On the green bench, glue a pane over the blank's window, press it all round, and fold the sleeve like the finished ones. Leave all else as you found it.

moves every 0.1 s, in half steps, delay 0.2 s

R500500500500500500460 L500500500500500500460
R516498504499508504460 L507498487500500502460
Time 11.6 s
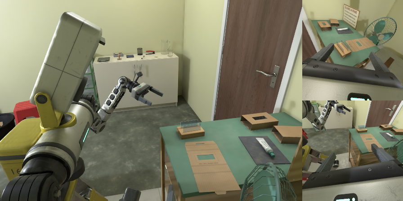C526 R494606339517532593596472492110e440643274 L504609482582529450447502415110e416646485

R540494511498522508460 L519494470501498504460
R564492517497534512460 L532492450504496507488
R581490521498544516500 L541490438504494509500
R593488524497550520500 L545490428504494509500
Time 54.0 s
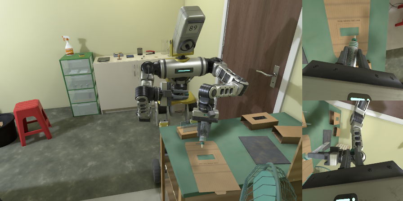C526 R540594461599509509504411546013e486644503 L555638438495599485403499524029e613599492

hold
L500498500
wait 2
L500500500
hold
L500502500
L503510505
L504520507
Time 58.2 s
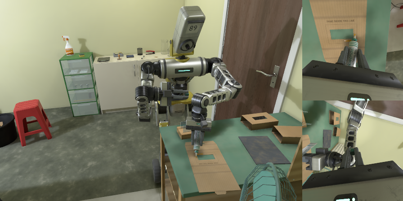C526 R540594461599509509504411546013e486644503 L549649435496599485403500522028e604602491

L501500488
L501500488
L499500485
L499498485
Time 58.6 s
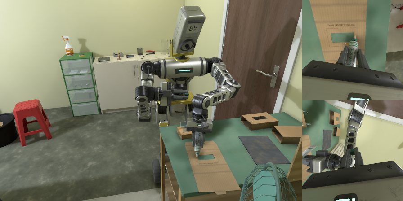C526 R540594461599509509504411546013e486644503 L549649433496599485403500522028e602602491

L501498486
L499500485
L499500485
L504500493
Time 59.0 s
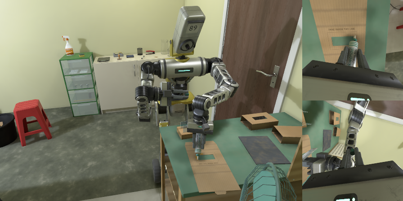C526 R540594461599509509504411546013e486644503 L549648429496599485403500522028e599600491

L511500498
L516500502
L514500501
L514500501
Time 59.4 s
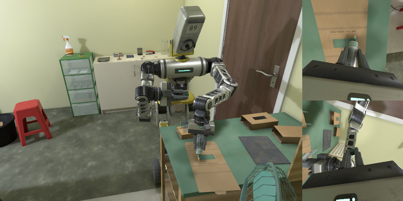C526 R540594461599509509504411546013e486644503 L550648428496599484403500522028e599600491

L512500501
L512500501
L514500501
L514500501
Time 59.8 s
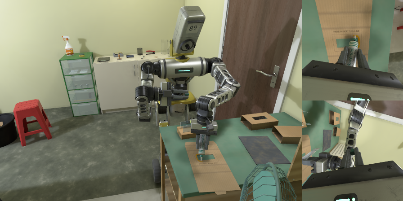C526 R540594461599509509504411546013e486644503 L553648428496599484403500523028e602600491

L512498501
L512498501
L512500501
L512500501
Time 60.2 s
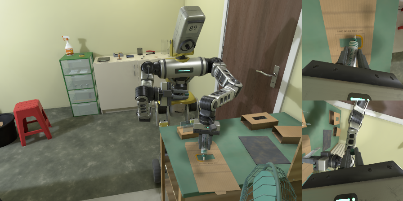C526 R540594461599509509504411546013e486644503 L556648428496599484403500522028e605601491

L515500499
L515500499
L512500501
L512498501
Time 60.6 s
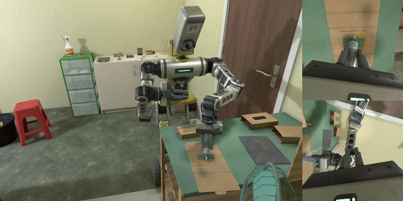C526 R540594461599509509504411546013e486644503 L559649428496599484403500522028e607601491

L513498499
L513500499
L512500501
L514500501
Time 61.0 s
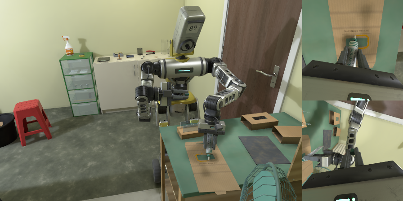C526 R540594461599509509504411546013e486644503 L562648428496599485403500522028e610601492

L514500501
L512500501
L512500501e508508502
L514500501
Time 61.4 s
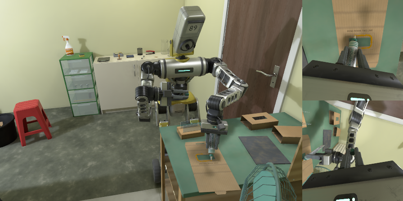C526 R540594461599509509504411546013e486644503 L564649429496599484403500522028e613602492

L514500501
L513498499
L512500501
L512500501
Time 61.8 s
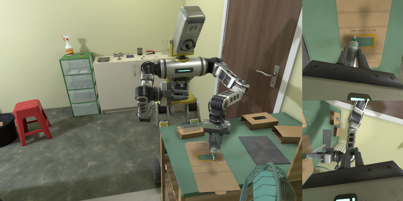C526 R540594461599509509504411546013e486644503 L567648429496599484403500522028e615603493

L514500501
L515498499
L515500499
L507500504
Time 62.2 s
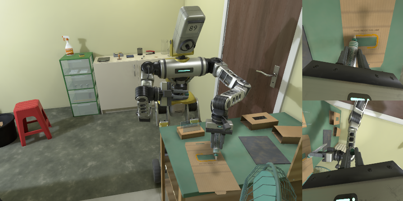C526 R540594461599509509504411546013e486644503 L570648429496599484403500522028e617603493

L501500513
L498498516
L499500514
L499500512
